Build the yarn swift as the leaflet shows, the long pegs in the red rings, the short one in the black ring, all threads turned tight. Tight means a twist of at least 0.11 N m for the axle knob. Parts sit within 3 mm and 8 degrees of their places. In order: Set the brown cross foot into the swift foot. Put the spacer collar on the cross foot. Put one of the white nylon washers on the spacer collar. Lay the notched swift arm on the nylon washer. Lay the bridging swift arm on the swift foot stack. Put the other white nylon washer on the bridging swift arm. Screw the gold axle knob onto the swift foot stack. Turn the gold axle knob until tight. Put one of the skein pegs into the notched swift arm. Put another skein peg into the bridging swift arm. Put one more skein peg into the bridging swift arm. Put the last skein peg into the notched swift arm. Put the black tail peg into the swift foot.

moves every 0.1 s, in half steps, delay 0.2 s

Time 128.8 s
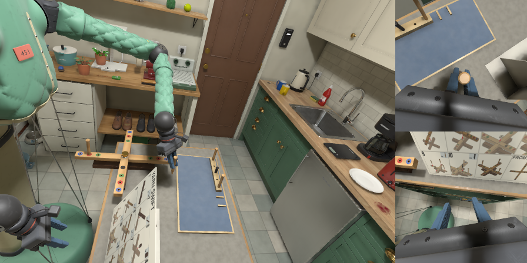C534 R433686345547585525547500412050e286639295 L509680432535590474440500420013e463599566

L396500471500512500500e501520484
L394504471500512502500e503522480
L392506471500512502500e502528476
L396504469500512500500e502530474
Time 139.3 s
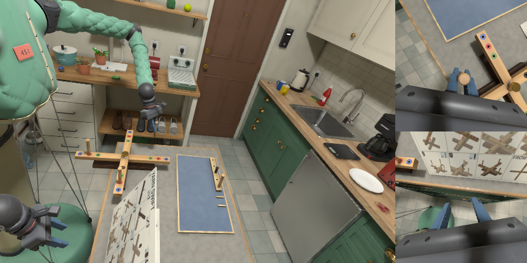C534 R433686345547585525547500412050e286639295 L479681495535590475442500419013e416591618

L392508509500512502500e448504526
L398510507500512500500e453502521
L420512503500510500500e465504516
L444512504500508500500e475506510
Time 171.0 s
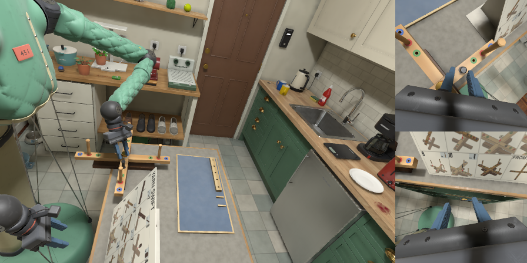C534 R433686345547585525547500412050e286639295 L453683442535588468433500426038e446615582

L523456597e444432588
L525464599e434436587
L525468601e426436585
L523472599e421440579
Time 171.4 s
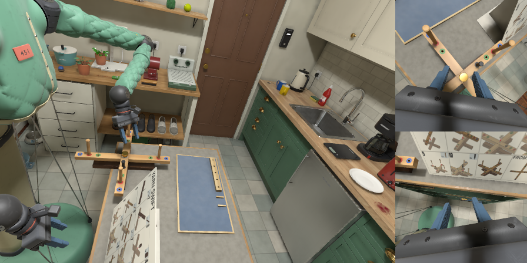C534 R433686345547585525547500412050e286639295 L457674458535588468433500426054e437601599

L525476599e419442574
L525478603e411444572
L525480601e414448560
L527482604e411452554
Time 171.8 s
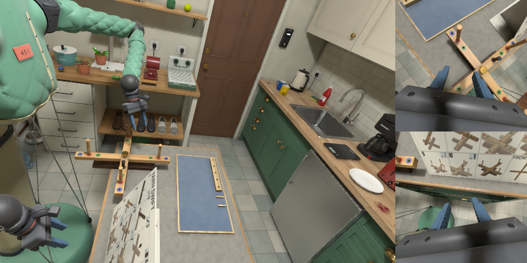C534 R433686345547585525547500412050e286639295 L463667482535588468433500426054e420588617

L527486604e411460548
L523490599e418468538
L522492593e426472531
L519496573e445480522
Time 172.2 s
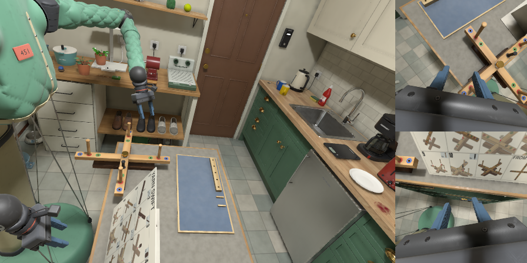C534 R433686345547585525547500412050e286639295 L468664504535588468433500426054e400578629

L513500551
L506502524
hold
L498498498
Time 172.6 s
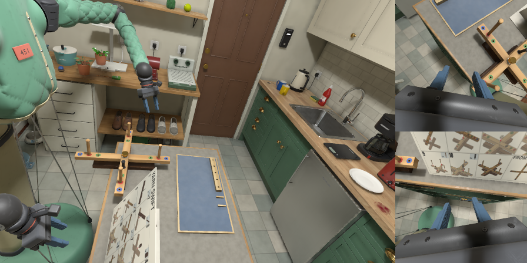C534 R433686345547585525547499412050e287639295 L472664519535588468433499426054e387573634

hold
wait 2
L498496496
L496496494
hold
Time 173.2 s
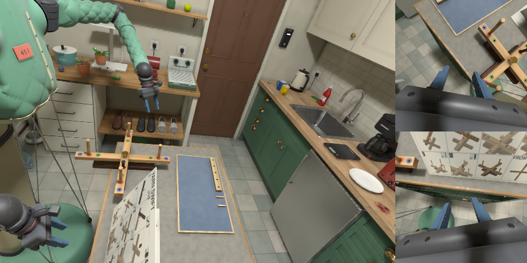C534 R433686345547585525547499412050e287639295 L472665519535588468433500426054e386573634

hold
hold
hold
hold
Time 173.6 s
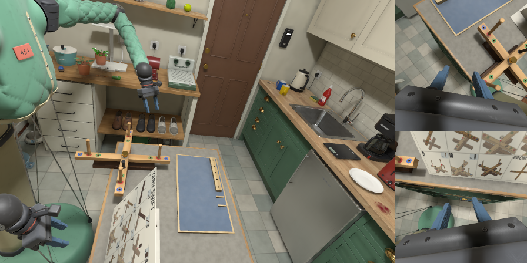C534 R433686345547585525547499412050e287639295 L472664518535588468433500426054e386573634

hold
hold
hold
hold
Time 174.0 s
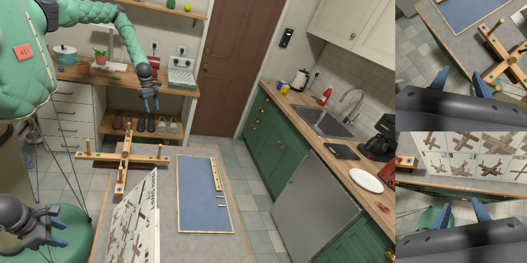C534 R433686345547585525547499412050e287639295 L472664518535588468433500426054e386573634

hold
hold
hold
hold
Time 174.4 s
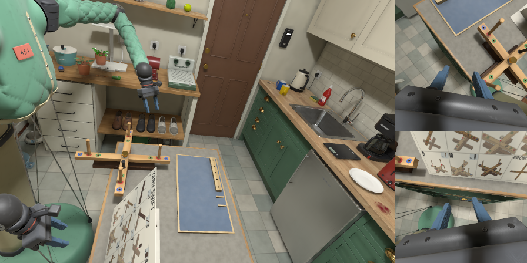C534 R433686345547585525547499412050e287639295 L472664518535588468433500426054e386573634

done
